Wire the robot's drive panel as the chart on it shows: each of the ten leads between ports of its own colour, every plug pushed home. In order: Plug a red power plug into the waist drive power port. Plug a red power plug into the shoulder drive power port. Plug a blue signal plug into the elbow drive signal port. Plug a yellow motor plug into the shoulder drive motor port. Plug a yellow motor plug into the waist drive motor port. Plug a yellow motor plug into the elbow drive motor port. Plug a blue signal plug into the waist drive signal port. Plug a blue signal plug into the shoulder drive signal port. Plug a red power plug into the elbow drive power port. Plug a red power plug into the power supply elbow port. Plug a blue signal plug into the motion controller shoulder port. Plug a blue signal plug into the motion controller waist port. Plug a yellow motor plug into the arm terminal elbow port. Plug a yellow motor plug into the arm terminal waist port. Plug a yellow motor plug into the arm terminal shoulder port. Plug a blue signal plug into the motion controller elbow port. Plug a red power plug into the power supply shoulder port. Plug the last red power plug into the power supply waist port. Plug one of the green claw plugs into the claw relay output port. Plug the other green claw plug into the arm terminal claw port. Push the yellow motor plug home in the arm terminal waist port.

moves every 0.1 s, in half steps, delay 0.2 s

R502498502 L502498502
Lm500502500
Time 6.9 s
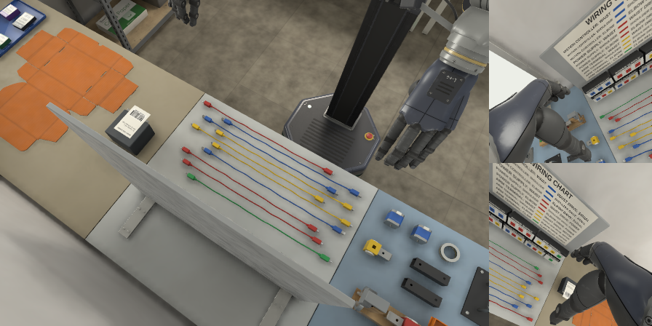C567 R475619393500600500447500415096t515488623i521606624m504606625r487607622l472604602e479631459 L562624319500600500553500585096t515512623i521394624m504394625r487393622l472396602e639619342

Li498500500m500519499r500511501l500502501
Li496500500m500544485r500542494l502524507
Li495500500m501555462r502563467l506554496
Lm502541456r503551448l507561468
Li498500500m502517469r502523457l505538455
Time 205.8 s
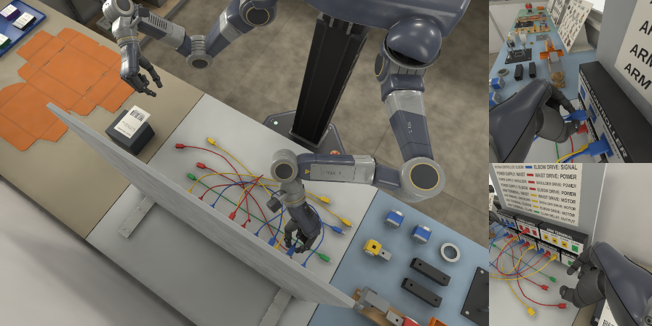C567 R426695394553579468469483406011t515528624i515566626m507544574r490540566l479539560e453719448 L526718282472583452414500551003t516466624i516440625m507455563r489457556l478458551e592673313

hold
L499500496
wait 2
L500500502
L503500504
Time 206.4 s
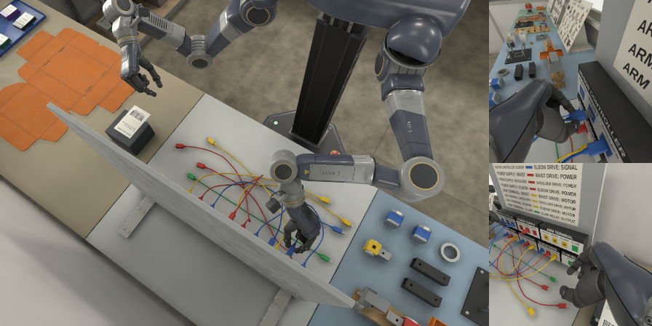C567 R426695394553579468469483406011t515528624i515566626m507544574r490540566l479539560e453719448 L525718282472583452414500551003t515466624i516440625m507455563r489457556l478458551e592673313

hold
L500500500
hold
L500498498
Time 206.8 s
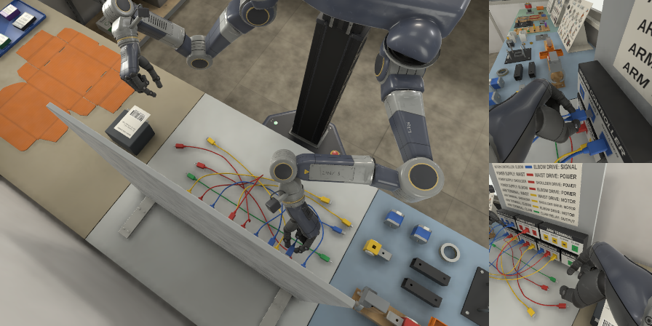C567 R426695394553579468469483406011t515528624i515566626m507544574r490540566l479539560e453719448 L525719282472583452414500551003t516466624i516440625m507455563r489457556l478458551e592673313

L500498498
hold
hold
hold
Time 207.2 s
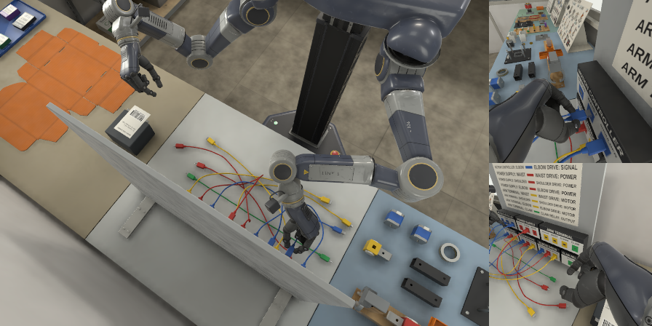C567 R426695394553579468469483406011t515528624i515566626m507544574r490540566l479539560e453719448 L525718282472583452414500551003t516466624i516440625m507455563r489457556l478458551e591673313

hold
L497500496t503481493i503520492
L495500493t504470487i505529485
L493500493t505468485i506532483
L492500491
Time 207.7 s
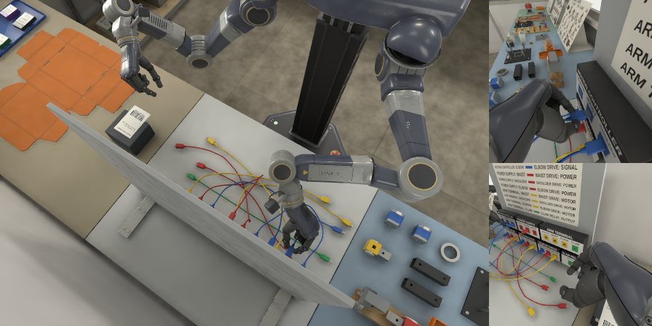C567 R426695394553579468469483406011t515528624i515566626m507544574r490540566l479539560e453719448 L524718281472583452414500551003t515465623i516441625m507455563r489457556l478458551e591673313

L490500490
L488500490
L488500488
L485502486
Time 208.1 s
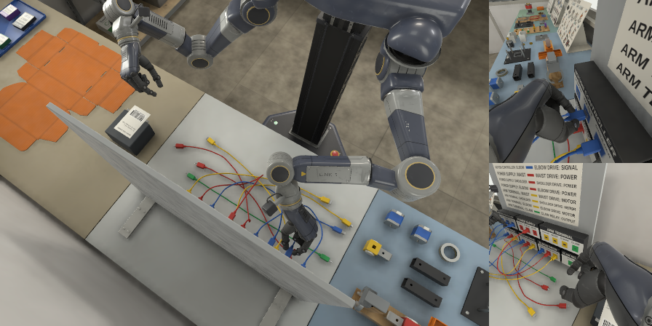C567 R427695394553579468469483406011t515528624i515566626m507544574r490540566l479539560e453719448 L523718280472583452414501550002t514464623i516440625m507455563r489457556l478458551e589673313

L483502485e488492500
L483500487
L484500489t506470486
hold
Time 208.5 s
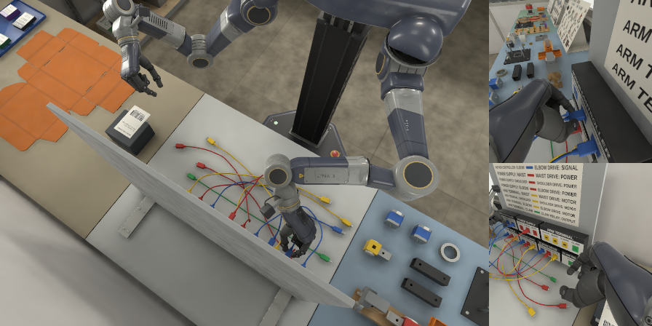C567 R427695394553579468469483406011t515528624i515566626m507544574r490540566l479539560e453718448 L522718279473583452413501550001t512463623i515439625m507455563r489457556l478458551e588672313

hold
hold
hold
Re498498525
Re497492549
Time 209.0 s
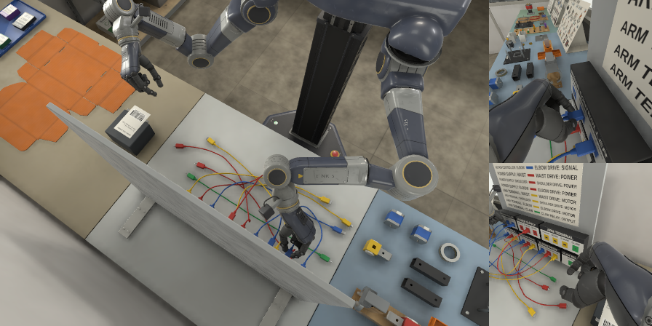C567 R427695394553579468469483406011t515528624i515566626m507544574r490540566l479539560e453718448 L522718279473583452413501550001t511462622i515438625m507455563r489457556l478458551e588672313

Re496486558
Re498482557
Re498480557
Re498476557
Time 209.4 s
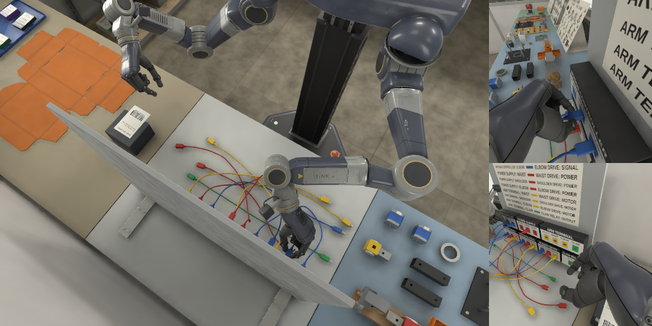C567 R427695394553579468469483406011t515528624i515566626m507544574r490540566l479539560e452715460 L522718279473583452413501550000t511462622i515438625m507455563r489457556l478458551e588672313

Re498472557
Re498466557
Re498462555
Re498458555
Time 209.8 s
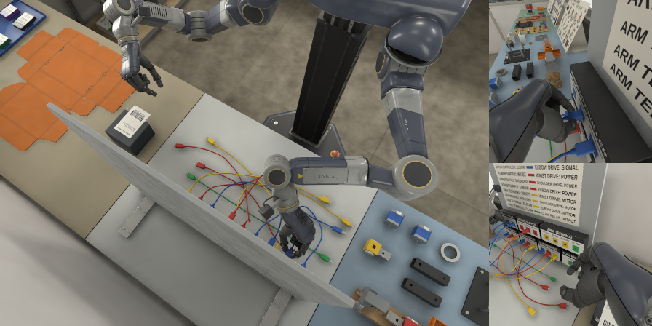C567 R427695394553579468469483406011t515528624i515566626m507544574r490540566l479539560e452709473 L522718279473583452413501550000t511462622i515438625m507455563r489457556l478458551e588672313

Re500454553
Re499450547
Re500466531
hold
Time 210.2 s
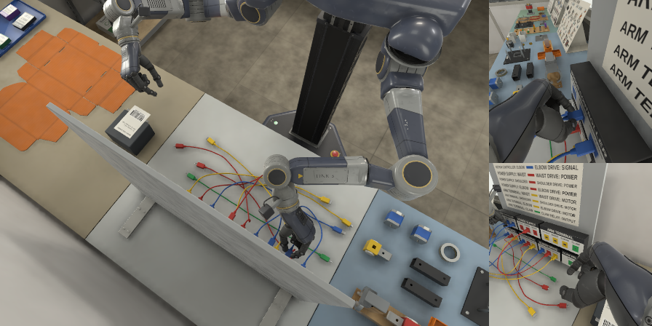C567 R427695394553579468469483406011t515528624i515566626m507544574r490540566l479539560e451698484 L522718279473583452413501550000t511462622i515438625m507455563r489457556l478458551e588672313

hold
R531512482 L495500495
R565526466502500500500e521526504 L502500498t506478491i505527489
R587534455504502499500e525530503 L506500497t502492497i502510497
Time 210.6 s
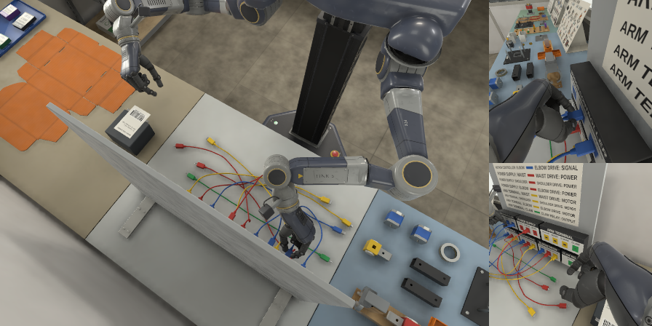C567 R429696393553579468469483406011t515528624i515566626m507544574r490540566l479539560e452698485 L522718279473583452413500550001t511462622i515438625m507455563r489457556l478458551e588673313

R601536453504502499500e526532499 L506500499t499500500i500499500
R609536451504502499500e523532494 Lt500501500i500497500
R607536452504502499500e518530488 L504500499t500502500i500496500
R607538450e511528484 L506498501t500502500
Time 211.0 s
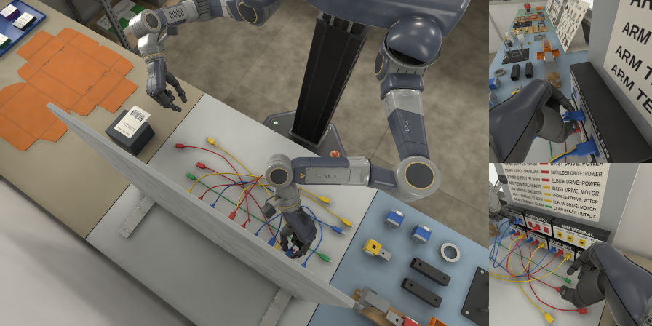C567 R450704382553579470467487406011t515528624i515566626m507544574r490540566l479539560e457705485 L522718279471583452414500551004t510465623i515436626m507455563r489457556l478458551e589672313

R607538450502502500500 L507494505t500502499
R607536452504502499500 L513480516
R607536452504502499500 L519462527
R607538452504502497500 L530442541500502500500t501502500m500500501r500501501l500500501e524476498
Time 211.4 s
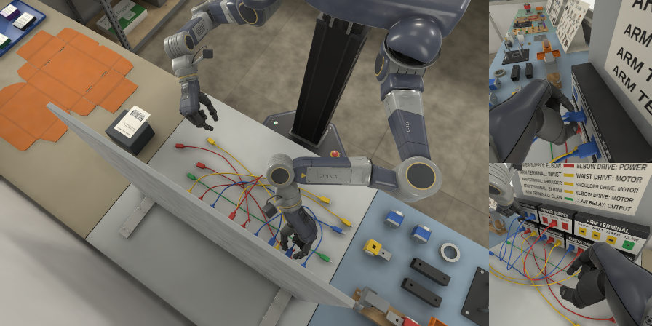C567 R474713371554579472466490406011t515528624i515566626m507544574r490540566l479539560e459711480 L524716280472583452414500551008t510468622i515434626m507455563r489457556l478458551e591672313

R607538450 L540428550500508500500t502503501m500501505r500502503l500501504e536462497
R605538450502502500500e508546421 L551434543498522500500t503503502m500500506r500501503l500501503
R603538452504502499500e523546416 L559450532496538501500t503503502i500501500m500501507r500501506l501502505
R607538452504502499500e539546415 L560472517494548501500m500499504l501500503
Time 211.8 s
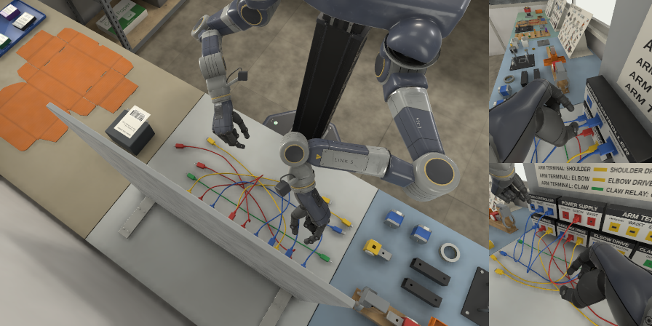C567 R497722360555579473465493406012t515528624i515566626m507544574r490540566l479539560e459720466 L532703289467582454419500558011t512470623i515433626m507456567r490458559l478459554e601665313

R607540450504502501500 L554490508494552501500m500500502r500500504l500499503
R604538448504502501500 L549494503496552501500t501500500m500500502r500500502l500500502
R601538451 L547494503496552501500t501500500r500500502
R596538456502504500500e546520432 L545496504494550501500e625512595
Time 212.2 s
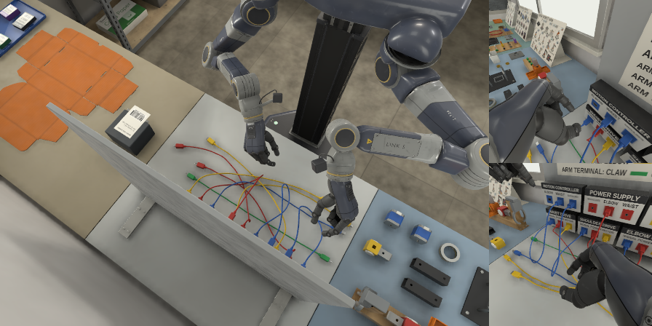C567 R521731348555580476465496406011t515528624i515566626m507544574r490540566l479539560e470731446 L543699292451581466446503584012t514472624i516434626m507456571r490459564l478459557e630663322

R590536457502504500500e521502427 L543496504494548501500m500500502l501500501e608508602
R581538452502502498500e512494422 L542496505496548501500r500501501l501500501e593506609
R574542450502502498500e512490424 L543496502496550503500e577494610
R553540456e509496460 L541496503496548503500l500501501e557476597
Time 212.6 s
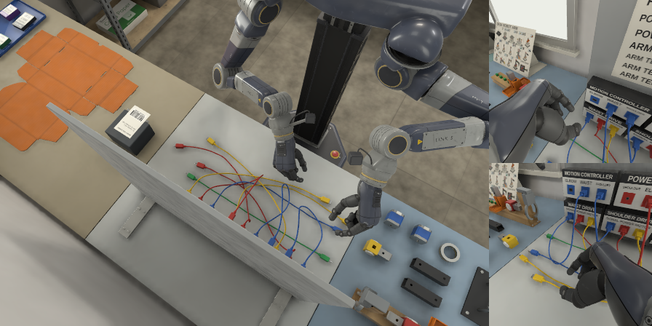C567 R543739338556580477464499407012t515528624i515566626m507544574r490540566l479539560e477732430 L553698293442580484481506598012t515472624i516434626m507456574r490459565l478460559e654665345

R524530465e508492466 L539494501494542503500
R507524474500502500500 L535494500494538503500
R501512484 L534494498496538501500e515526536
L532494498496538501500e511572524
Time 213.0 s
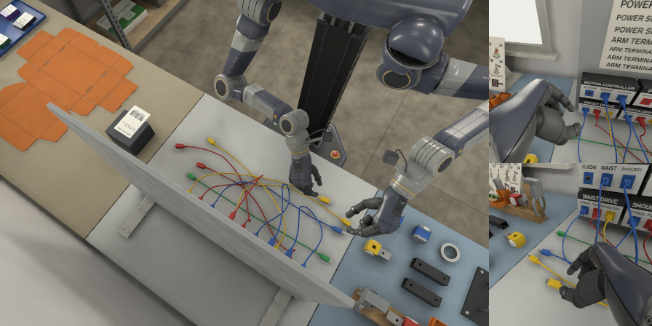C567 R551747331556580478463500407011t515528624i515566626m507544574r490540566l479539560e479731421 L561697294438578501514510598012t515472624i516434626m507456574r490460566l478461560e663659362

R498500500 L533496502496540501500l501500500
L535496504494544501500
L536494506494548501500
L534494506494546501500
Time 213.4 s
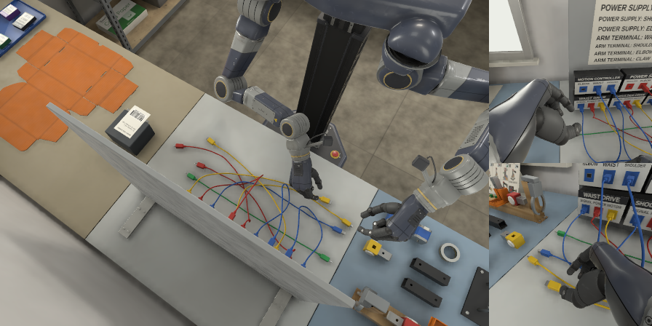C567 R551748330556580478463500407011t515528624i515566626m507544574r490540566l479539560e479731420 L570696294440578517543513589012t515472624i516434626m507456574r490460566l479461560e664675365

L529494505494540501500e485520474
L527496503496534501500e487506472
L521498504498528500500e489502476
L511498504498516500500
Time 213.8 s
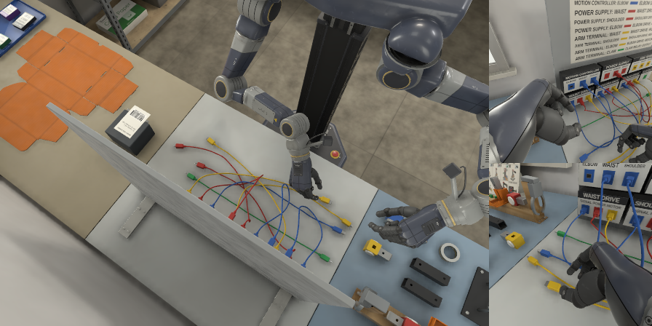C567 R551748330556580478463500407011t515528624i515566626m507544574r490540566l479539560e479730420 L577696295447578532568517571012t515472624i516434626m507456574r490460566l479461560e661681361

hold
hold
hold
hold
hold
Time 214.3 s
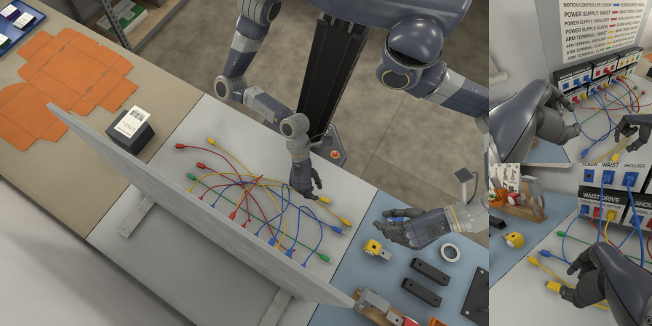C567 R551748330556580478463500407011t515528624i515566626m507544574r490540566l479539560e479731420 L578695295449579535573518566012t515472624i516434626m507456574r490460566l479461560e660681359

R496500503 L496500503
hold
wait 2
R508516501500502500500
R518532497500504500500
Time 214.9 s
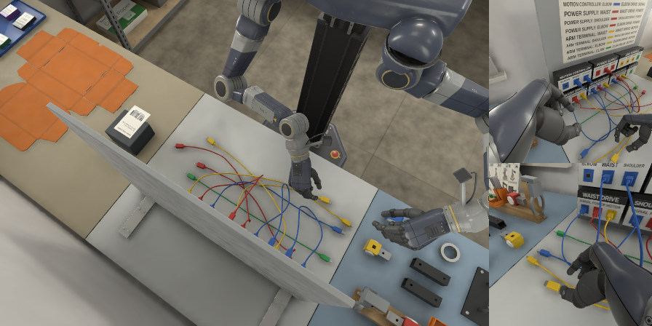C567 R551748330556580478463500407011t515528624i515566626m507544574r490540566l479539560e479731421 L578696295449579535573517566012t515472624i516434626m507456574r490460566l479461560e660681359

R520534496
R518532497500504500500
R514526497
R510520498
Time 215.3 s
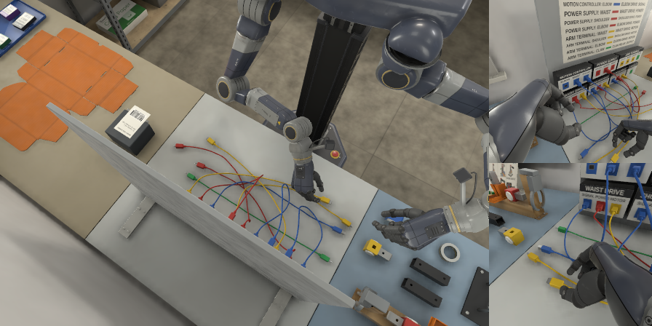C567 R554755329555580477461500408011t515528624i515566626m507544574r490540566l479539560e483732420 L578696295449579535573517566012t515472624i516434626m507456574r490460566l479461560e660681359

R508514501498502500500
R506510501
R502506502
hold
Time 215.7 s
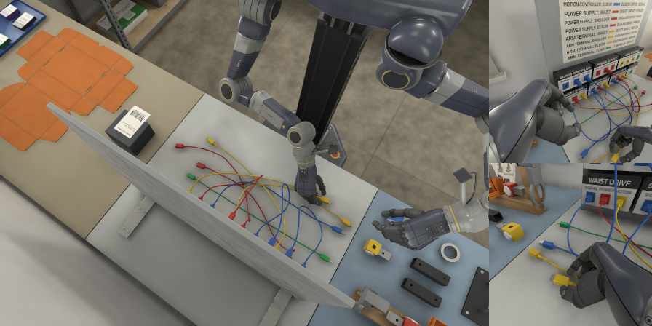C567 R557759328555580475459500409012t515528624i515566626m507544574r490540566l479539560e484732420 L578696295449579535573517566012t515472624i516434626m507456574r490460566l479461560e660681359

hold
Rt500504500i501495500
Rt500505500i501494500
Ri501494500
Rt500504500i501493500
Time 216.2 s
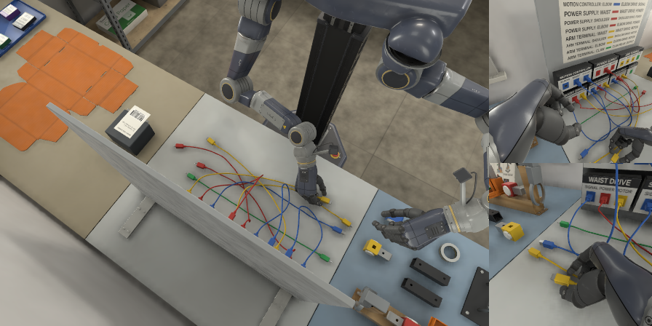C567 R557759328555580475459499409009t515530624i515564626m507544574r490540566l479539560e484732420 L578696295449579535573517566012t515472624i516434626m507456574r490460566l479461560e660681359

Rt500499500
Rt501507498i501490497m500500499l500500499
Rt501515496i502483494m500500497r500500497l501500497
Rt502521494i503480492
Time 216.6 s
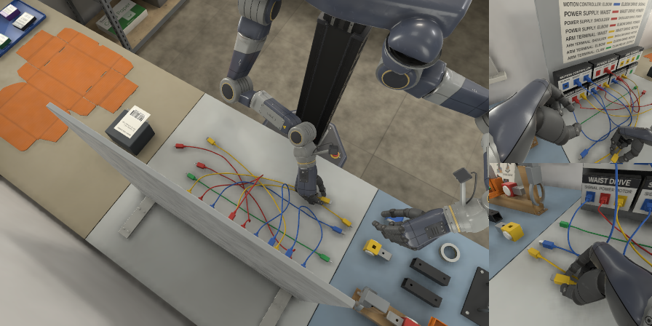C567 R557759328555580475459499409005t515532625i516560627m507544574r490540566l479539560e484732420 L578696295449579535573517566012t515472624i516434626m507456574r490460566l479461560e660681359

Rm500500497r500500497l501501497
R500494502m500500497r500500497l501500497
R500486502t502519493m500500497r500500497l500500498
R498472502i503480492m500500497r500500497l500500498e491492485
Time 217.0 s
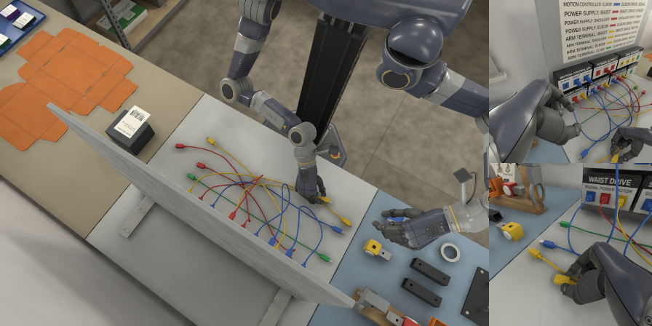C567 R557759328555580475459500409003t515534625i516559626m507544571r490540563l479539556e484732420 L578696295449579535573517566012t515472624i516434626m507456574r490460566l479461560e660681359

R498464502
R500474502m500500497r500501497l500501498
hold
hold
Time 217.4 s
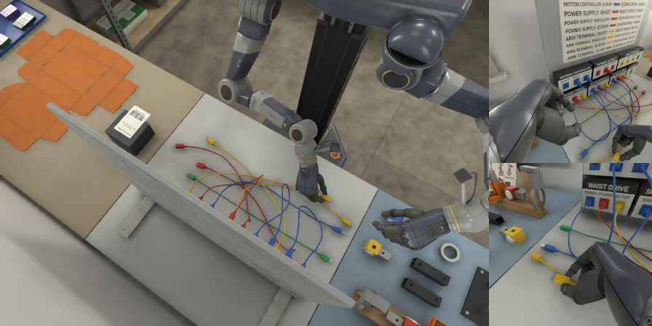C567 R557754328555580475459500409003t515533625i516559626m507544567r491540559l479539554e483731418 L578696295449579535573517566012t515472624i516434626m507456574r490460566l479461560e660681359

R498498502m500500497r499501499l500501499
R494492503500502498500
R482464503500510498500
R465434507500520500500m500501499r500501499l500501499
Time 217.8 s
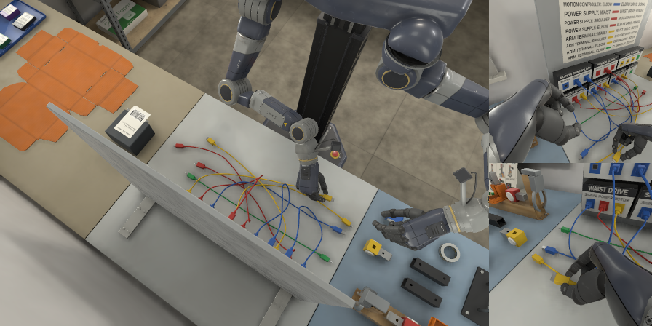C567 R557753328555580475459500409003t515533625i516559626m507544564r490541557l478541552e483731418 L578696295449579535573517566012t515472624i516434626m507456574r490460566l479461560e660681359

R435424512500530502500e494498499
R409428515500538500500e491500508
R395432515500542500500e492500510
R391438516500544500500e492498503
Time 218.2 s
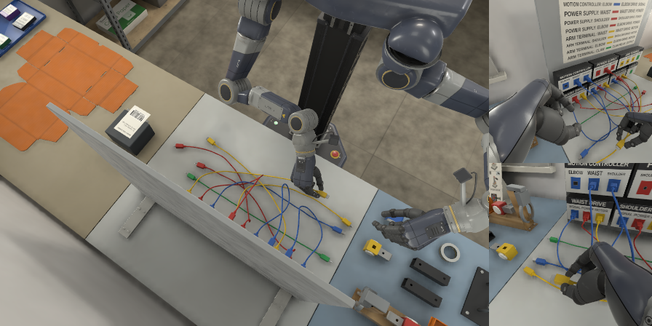C567 R546740329549580466443500418003t515533625i516559626m507545563r490542556l478542551e482731419 L578696295449578535573518566012t515472624i516434626m507456574r490460566l479461560e660681359

R391442516500544500500e491494496
R389442515500546502500e488490488
R389442515500546502500e484486479
R389444516502546500500e481484475
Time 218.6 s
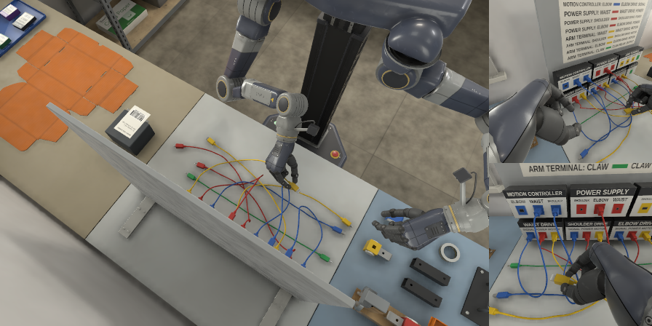C567 R518724331533580450417500445003t515533625i516559626m507545563r490542556l478542551e480730419 L578696295449578535573518566012t515472624i516434626m507456574r490460566l479461560e660681359

R386452521502548500500e480484479
R385464525500550502500e479486488
R386482531500552502500e484494501
R387496537500554502500e488500510
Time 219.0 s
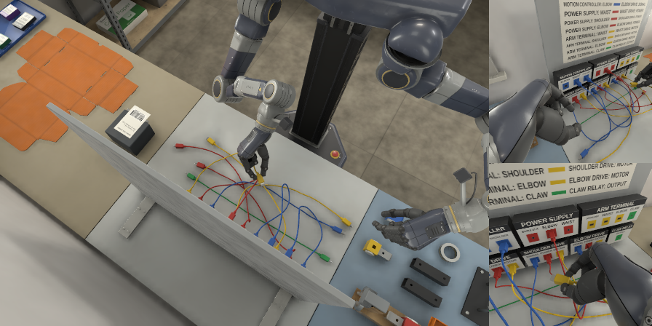C567 R496715335517580442404501473003t515533625i516559626m507545563r490542556l478542551e476727416 L578696295449579535573517566012t515472624i516434626m507456574r490460566l479461560e660681359

R387502539500554502500e490500512
R387504537500554500500e490500510
R389506537500554500500e501502506
R390506533500552502500e512504500
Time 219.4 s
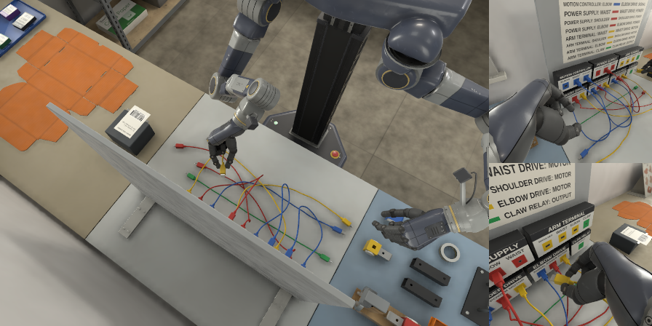C567 R470714342492580440401500513003t515533625i516559626m507545563r490542556l478542551e474727418 L578696295449579535573518566012t515472624i516434626m507456574r490460566l479461560e660681359

R397508517500546502500e502498491
R409512501500538500500
R430512485500524500500
R454510474500510502500
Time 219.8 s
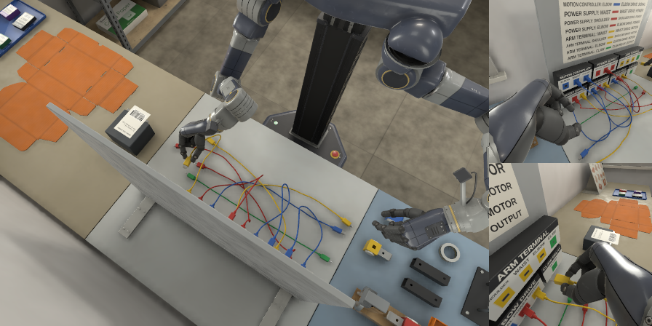C567 R446716347471580447412500548003t515533625i516559626m507545563r490542556l478542551e474727417 L578696295449579535573518566012t515472624i516434626m507456574r490460566l479461560e660682359

R473508475500504502500 L501498504
R485504483
R493502493
hold
